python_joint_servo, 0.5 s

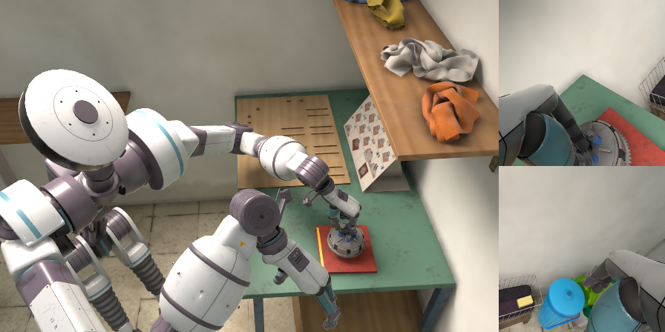R joints 108 14 -58 105 52 -114 70, 686 100 458, 0 1 -100, 100 0 0, 119, tips 21 -14 152, 30 130 154, 6 130 155. L joints 4 53 26 126 37 -83 41, 526 554 128, 0 0 -100, -88 -47 0, 0, tips 21 -44 153, 25 -71 155, 9 -55 80. Torso joints 474. Base. Camera 959 -336 1351, -50 52 -69, 75 66 -4
right.servo_j([1.891, 0.251, -1.016, 1.829, 0.902, -1.983, 1.225])
right.gripper.move(0.119)
right.move_thumb(0.021, -0.014, 0.152)
right.move_index(0.030, 0.130, 0.154)
right.move_middle(0.006, 0.130, 0.155)
left.servo_j([0.074, 0.932, 0.448, 2.197, 0.644, -1.447, 0.719])
left.gripper.move(0.000)
left.move_thumb(0.021, -0.044, 0.153)
left.move_index(0.025, -0.071, 0.155)
left.move_middle(0.009, -0.055, 0.080)
torso.move(0.474)
base.move(0.000, 0.000, 0.000)

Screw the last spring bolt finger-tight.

left.servo_j([0.075, 0.933, 0.446, 2.195, 0.646, -1.447, 0.718])
left.gripper.move(0.004)
left.move_thumb(0.022, -0.041, 0.152)
left.move_index(0.024, -0.073, 0.155)
left.move_middle(0.009, -0.055, 0.085)
